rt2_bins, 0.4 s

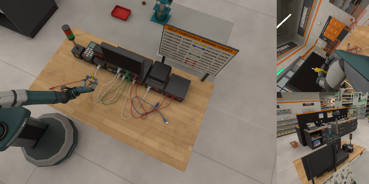R 501 566 1103, 5 97 22, 100 -4 -7, 1, tips 18 33 107, 19 54 110, 7 45 63. Base. Camera 956 263 2088, -15 31 -94, 90 43 0

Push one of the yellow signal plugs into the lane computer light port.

0 124 173 94 73 134 138 255 128 128 128 128 128 128 128 128 128 128 128 128
